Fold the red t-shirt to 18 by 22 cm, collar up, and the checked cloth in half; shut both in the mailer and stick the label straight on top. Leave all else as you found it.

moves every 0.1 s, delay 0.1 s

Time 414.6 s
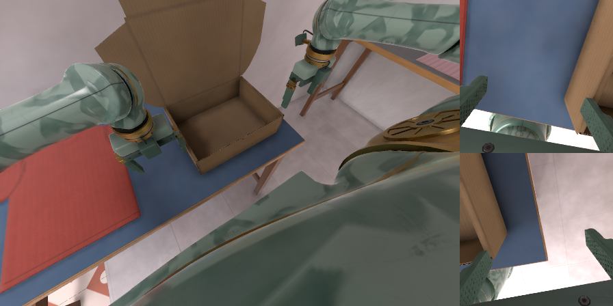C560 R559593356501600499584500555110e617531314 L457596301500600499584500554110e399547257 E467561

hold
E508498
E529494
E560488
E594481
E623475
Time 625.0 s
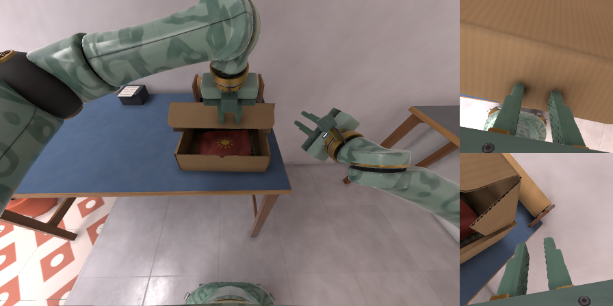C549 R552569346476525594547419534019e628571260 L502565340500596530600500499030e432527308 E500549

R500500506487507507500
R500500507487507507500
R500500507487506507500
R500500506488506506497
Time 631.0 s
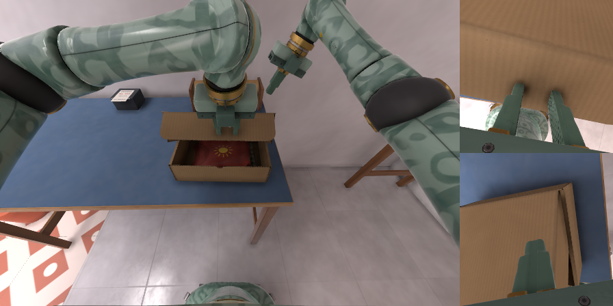C549 R534565376461592500592539499000e572536309 L500565327500595530600500499030e428524307 E500549

L497501483 B517498499
L498500484e497498499 B517498499
L498500484 B517499499
L498501485500499500500 B516499499
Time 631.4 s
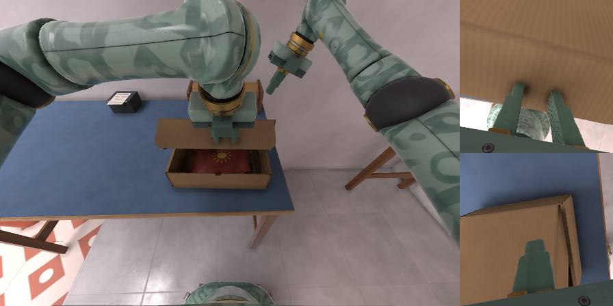C549 R534565376461592500592539499000e572536309 L499566321500595530600500499030e427522306 E500549

L498501486 B514499499
L498500486 B514499500
L498500487 B513499500
L498501489 B511499499
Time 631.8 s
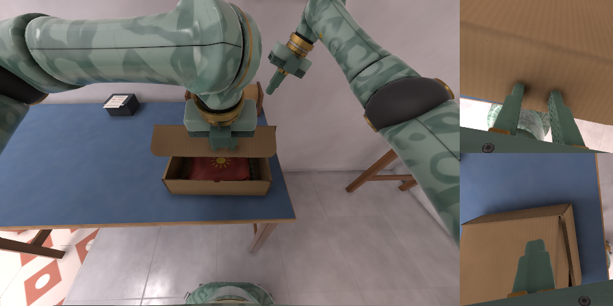C549 R534566376461592500592539499000e572536309 L499566315500595530600500500030e426519305 E500549

L499501491 B509499499
L499500492 B508499500
L500500493 B506499500
L500500496 B505499499
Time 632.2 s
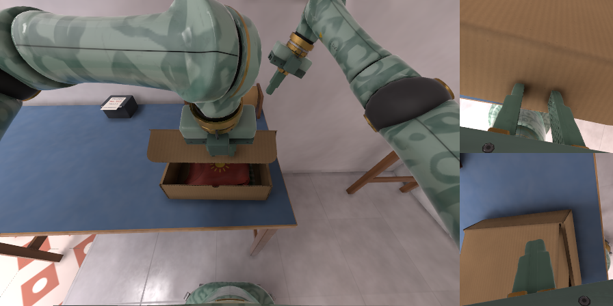C549 R534566376461592500592539499000e572536309 L498566311500595530600500500030e426518305 E500549

L500500497
hold
hold
hold
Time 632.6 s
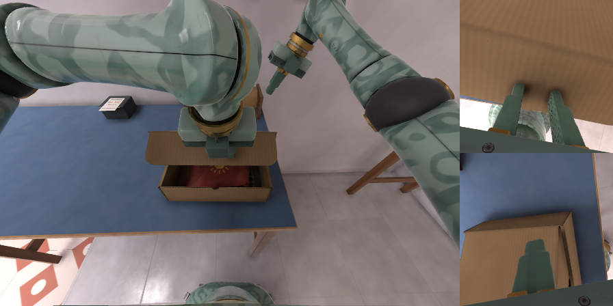C549 R534566376461592500592539499000e572536309 L498566309500595530600500500030e426517304 E500549

hold
R493502500 L500501499
R485505500501500501500 L500502499501500500500
R476508500 L500504498502500500500
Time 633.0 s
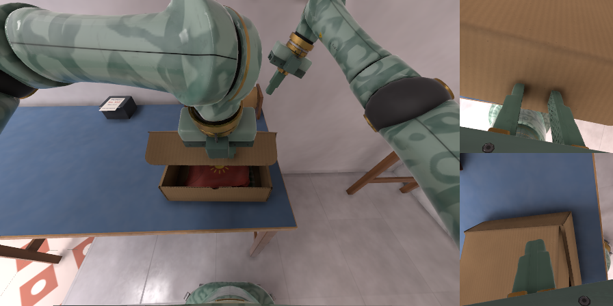C549 R533566376461592500592539499000e572536309 L498566309500595530600500500030e426517304 E500549

R471511500501500502500 L500505497502500500500
R467514500 L500505497503500500500
R467517500501500502500 L500506497503500500500
R469518500502500502500 L500506497503500500500
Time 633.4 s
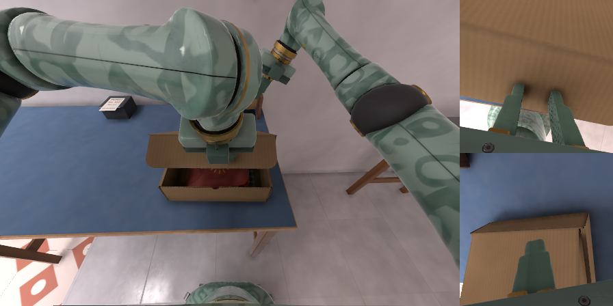C549 R521571376460591501591540500000e567539310 L498567308500594533600500500030e426517305 E500549

R471520499 L500506496502500500500
R475520499501500501500 L500506497502500500500
R478522499501500501500 L500506497503500500500
R482522500 L500506497503500500500
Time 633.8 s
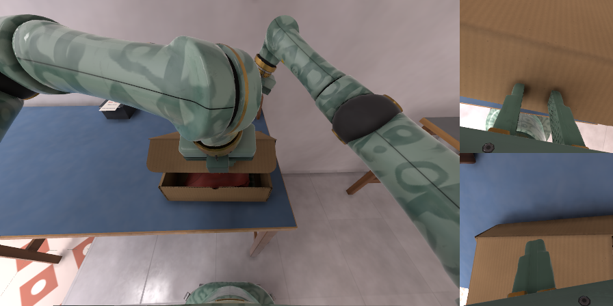C549 R509579376458591503591542500000e561543309 L498570307500593537600500500030e427517305 E500549

R486524500501500501500 L500506497502500500500
R490524500 L500506497502500500500
R495525499 L500506497503500500500
R498526499 L500506497503500500500
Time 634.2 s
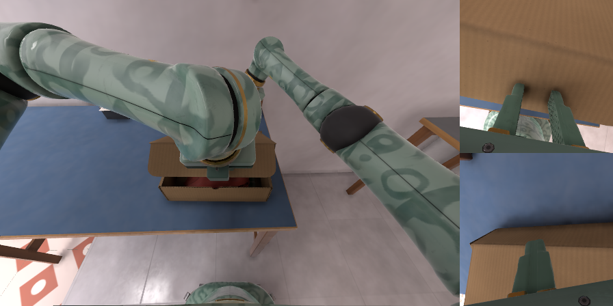C549 R503589376457590504590543501000e557549309 L498572306500592540600500500030e428518305 E500549

R500528498 L500506498502500500500
R500528497 L500505498502500500500
R500526497 L500505498502500500500
R500521497 L500504499
